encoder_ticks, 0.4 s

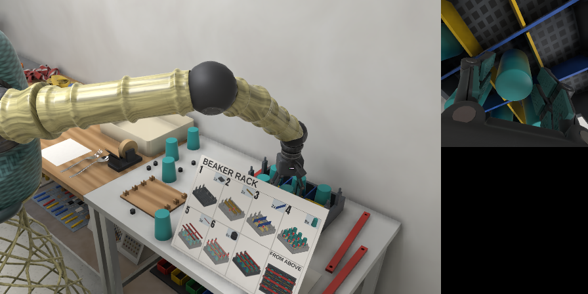R joints 109 41 33 77 -60 -53 -41, 850 -454 75, 1 1 -100, -85 52 0, 68. Torso joints 775. Camera -37 -1252 926, 52 69 -50, 81 -59 2
3291,2518,2429,2923,1361,1444,1587,68,775

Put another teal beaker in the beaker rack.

3320,2523,2427,2935,1363,1424,1590,68,774
